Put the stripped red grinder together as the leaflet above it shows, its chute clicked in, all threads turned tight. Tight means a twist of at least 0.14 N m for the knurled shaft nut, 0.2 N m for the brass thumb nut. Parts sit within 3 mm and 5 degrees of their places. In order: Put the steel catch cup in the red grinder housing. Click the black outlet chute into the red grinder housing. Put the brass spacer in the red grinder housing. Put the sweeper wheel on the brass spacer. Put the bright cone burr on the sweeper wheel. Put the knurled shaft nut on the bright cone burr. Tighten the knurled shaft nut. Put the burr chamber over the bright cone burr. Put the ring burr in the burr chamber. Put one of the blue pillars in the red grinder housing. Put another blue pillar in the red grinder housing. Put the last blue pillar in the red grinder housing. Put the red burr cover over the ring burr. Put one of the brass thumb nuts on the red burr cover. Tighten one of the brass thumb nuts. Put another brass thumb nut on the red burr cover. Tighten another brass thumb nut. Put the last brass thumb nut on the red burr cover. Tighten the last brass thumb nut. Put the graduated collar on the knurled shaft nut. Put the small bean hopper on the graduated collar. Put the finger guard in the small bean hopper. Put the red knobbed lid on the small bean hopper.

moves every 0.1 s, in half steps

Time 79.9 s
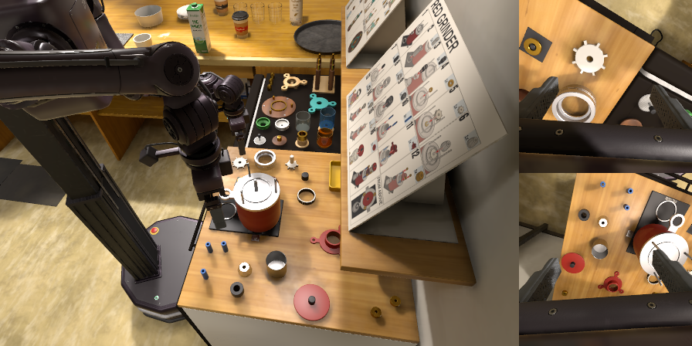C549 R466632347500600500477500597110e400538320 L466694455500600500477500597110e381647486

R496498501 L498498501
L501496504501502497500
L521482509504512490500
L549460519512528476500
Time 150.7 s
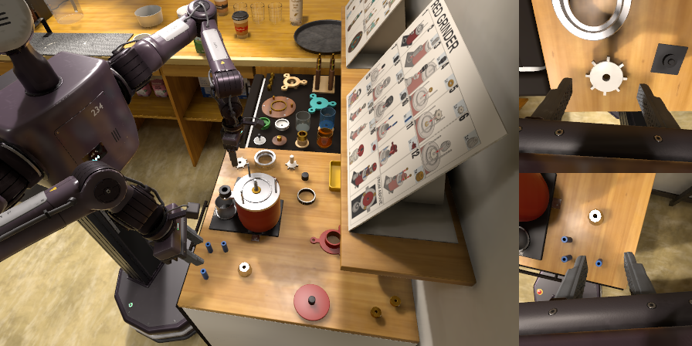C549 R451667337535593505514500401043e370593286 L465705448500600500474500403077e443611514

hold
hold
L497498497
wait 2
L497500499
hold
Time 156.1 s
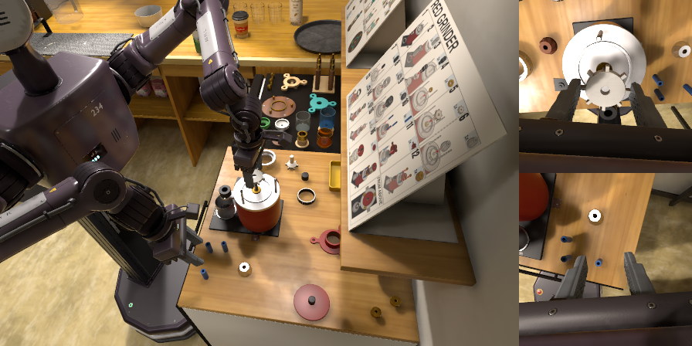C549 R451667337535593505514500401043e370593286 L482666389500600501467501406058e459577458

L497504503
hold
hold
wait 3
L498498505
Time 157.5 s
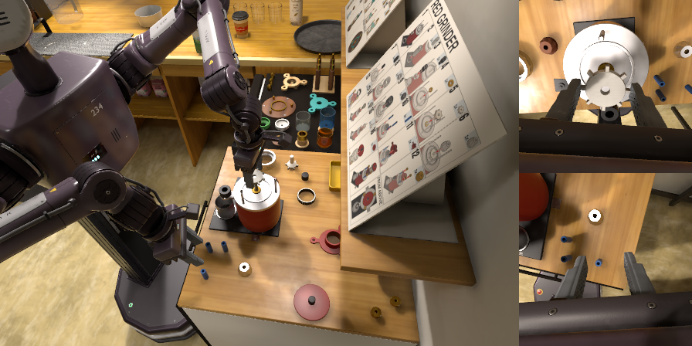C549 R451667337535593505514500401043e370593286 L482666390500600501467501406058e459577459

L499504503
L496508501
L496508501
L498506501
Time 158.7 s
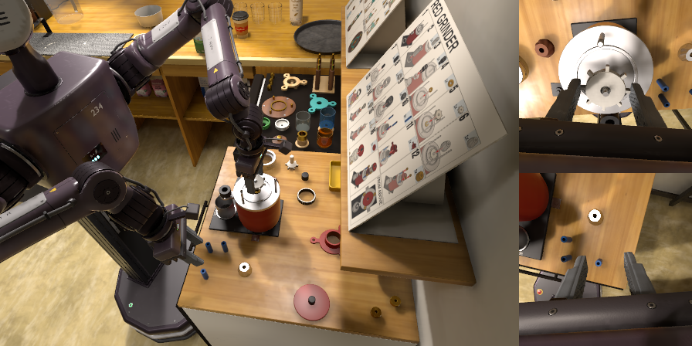C549 R451667337535593505514500401043e370593286 L483672390500600501467501406058e461580458

L499510503
L497510503
L497510503e500500496
L499510503
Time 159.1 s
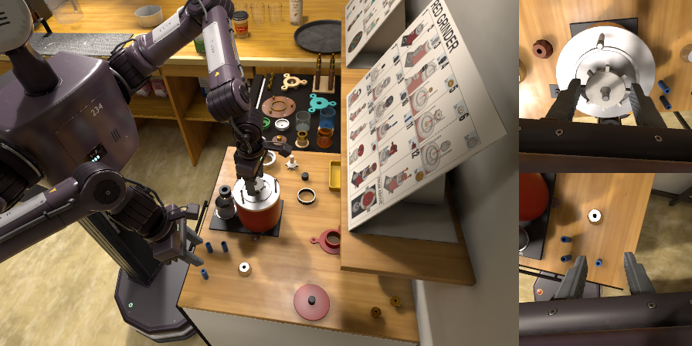C549 R451667337535593505514500401043e370593286 L482675390500600500467500406058e461581458

L499510503
L499510503
L499510503
L499510503
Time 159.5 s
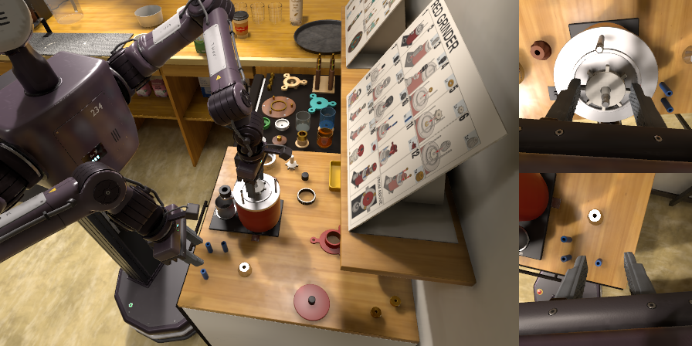C549 R451667337535593505514500401043e370593286 L483677390500600501467500406058e461581457

L499510503
L499506503
L499504503
hold
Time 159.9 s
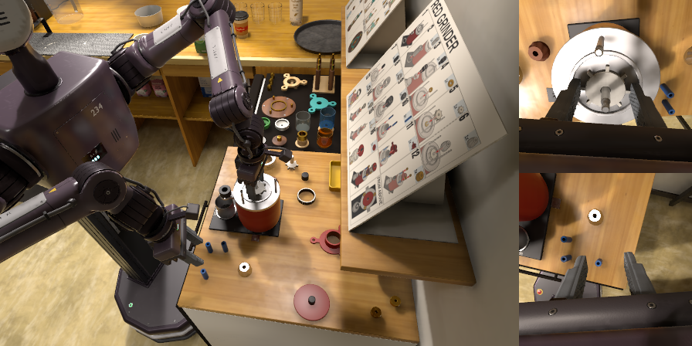C549 R451667337535593505514500401043e370593286 L483679390500600501467500406058e462582457

hold
hold
L497500503500500500510
L497500503500500500509
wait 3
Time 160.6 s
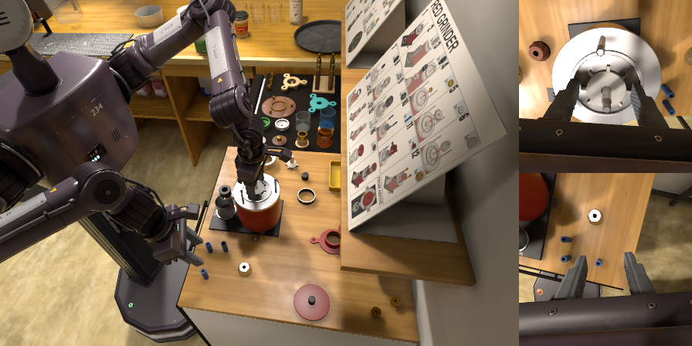C549 R451667337535593505514500401043e370593286 L483679390500600501467500406067e462582458

hold
hold
hold
R506514504499498498514 L498484501
R514532507500494494500 L498464501
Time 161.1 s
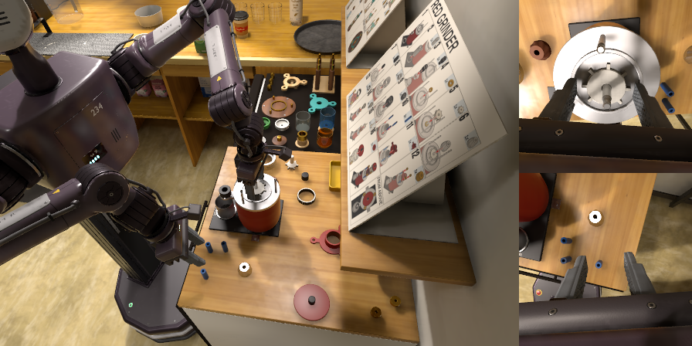C549 R452669337536593505515500401043e371593286 L482677390500600501467500406067e462582458

R524552512503490490500e516524498 L500444500
R533570517503486486500e520534496 L500434506
R540580518502482484500e527544498 L510444530499494496500
R541584520504482483500e527550498 L524464559498486494500
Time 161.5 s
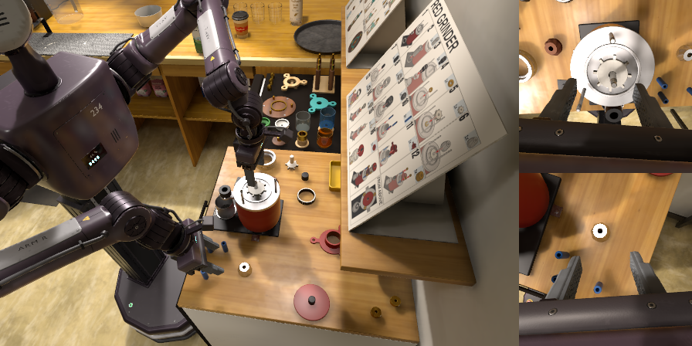C549 R460685340544589512526500403057e375600285 L484665394502600500470500405067e458577462

R539578521505484485500 L534488583498482494500
R533572519504488488500 L538504595497480493500
R525560514501492493500 L542508598498478490500e488516572
R516548508500496496500 L542508598499478492500e483514565
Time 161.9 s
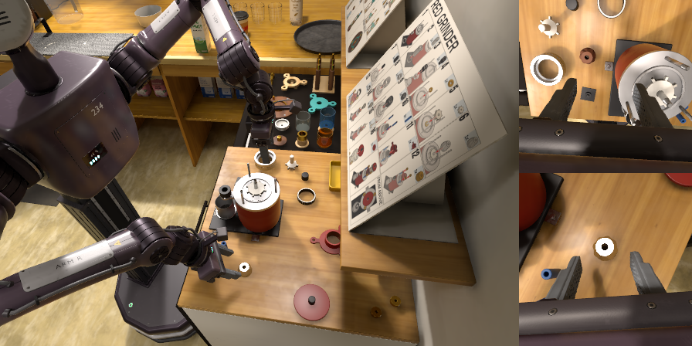C549 R467700343549586517534500406057e380609286 L494665414507600499485500401067e456579479

R509534505501498497500 L538508595499478492500
R503522503 L537506593501480491500
R501508502 L535506587501482491500
L532506580501482491500
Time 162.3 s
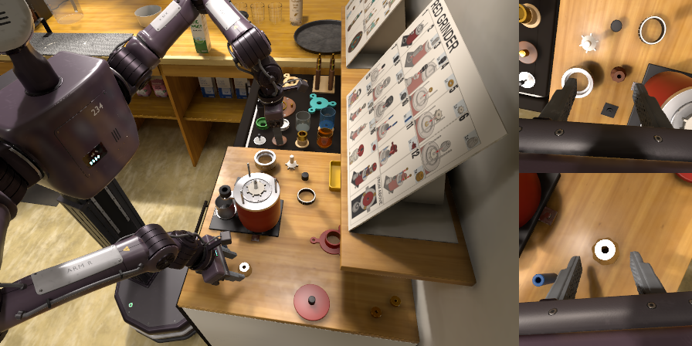C549 R468704344549585518534500406057e383612287 L502667434514599499500499400067e451584493

L527504567501484493500
L521502552502488495500e490508519
L514502535500492496500e493502509
L509500522501494497500
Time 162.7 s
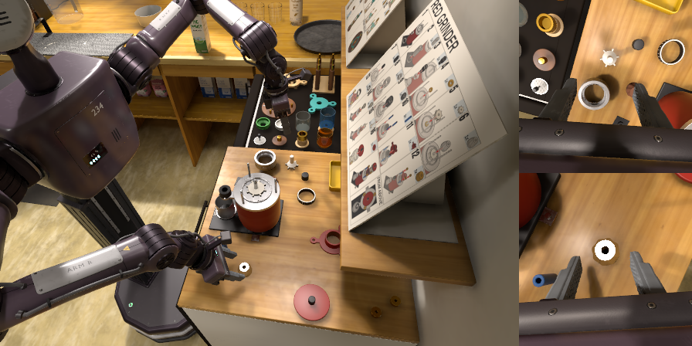C549 R468704344549585518534500406057e383612287 L507668444517599501508499400067e448587500

hold
L499498503
hold
L496498500
R500502500
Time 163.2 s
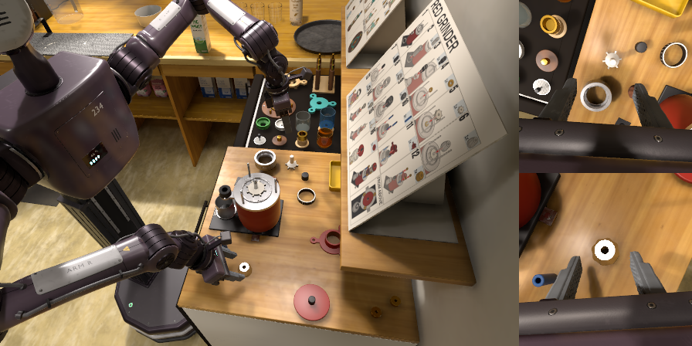C549 R468704344549585518534500406057e383612286 L507668445517599502509500400067e448587500

R506512504
R513524506501500497500
R516530507
R516528507
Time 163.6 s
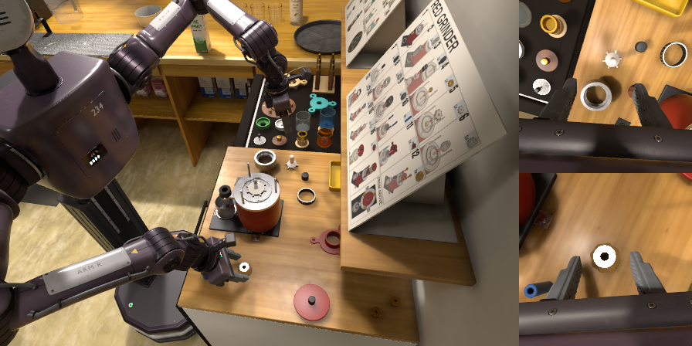C549 R471709345550585518534500406057e386615288 L507668445517599502509500400067e448587500

R511522506
R506514504
R503506501
hold
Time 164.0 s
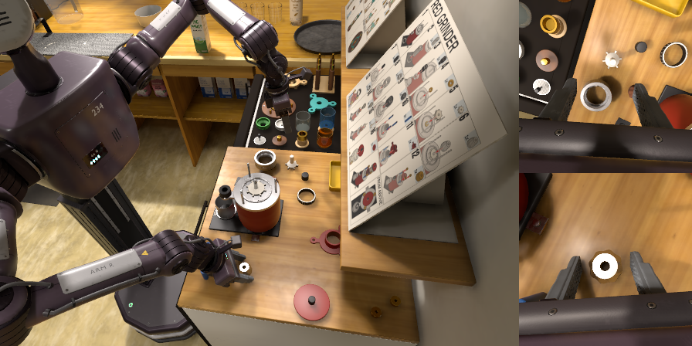C549 R473713346550585518534500406057e388617289 L507668445517599502509500400067e448587500

hold
R496498500500500500460
R496498500500500500460
R497498499500500500460
hold
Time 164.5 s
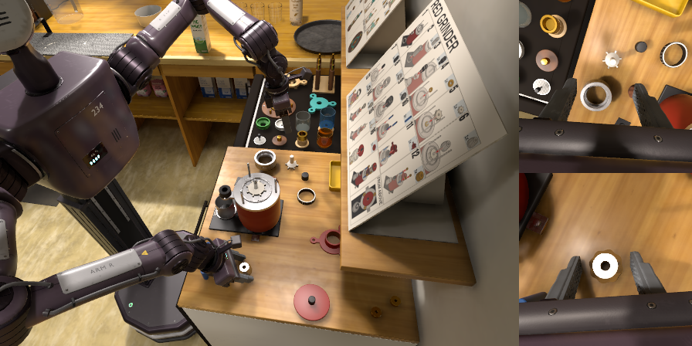C549 R473713346550585518534500406057e388617289 L507668445517599502509500400067e448587500

hold
R498498501500500500460
R498498501500500500490
R498498501499500498490
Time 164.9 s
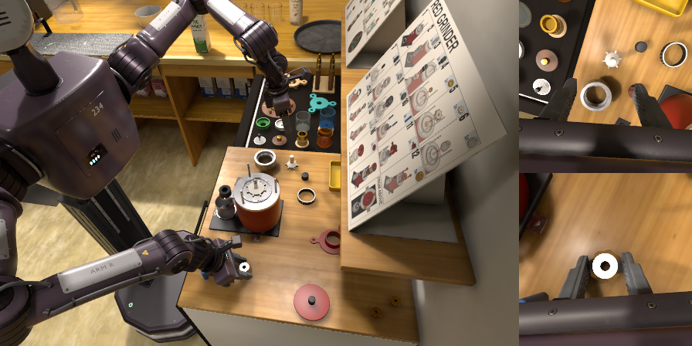C549 R473713346550585518534500406039e388617289 L507668445517599502509500400067e448587500

R497498499499500498490
hold
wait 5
R497498497
hold
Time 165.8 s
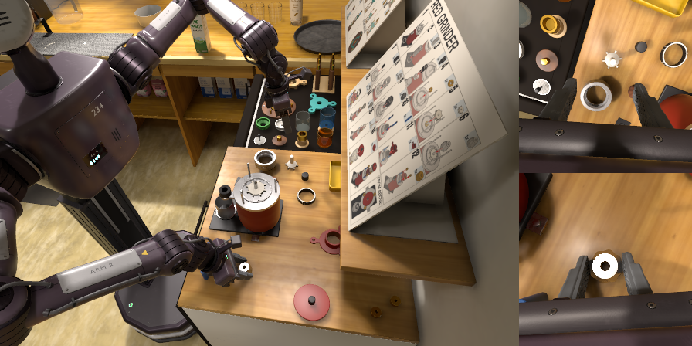C549 R473713346550585518534500406039e388617289 L507668445517599502509500400067e448587500

hold
hold
R497482499
R498462501e496476500
